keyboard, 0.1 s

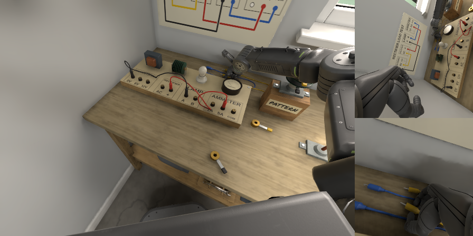R 244 481 603, -37 92 15, 65 14 75, 10, tips 15 23 91, 15 55 91, 5 37 62, -8 34 55, -18 33 50. L -234 99 428, -26 90 34, -75 4 -66, 13, tips 14 -21 91, 14 -57 92, 5 -37 62, -8 -34 56, -18 -33 50. Base. Camera 482, 0 81 59, 100 0 0

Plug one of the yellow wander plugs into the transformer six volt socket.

-
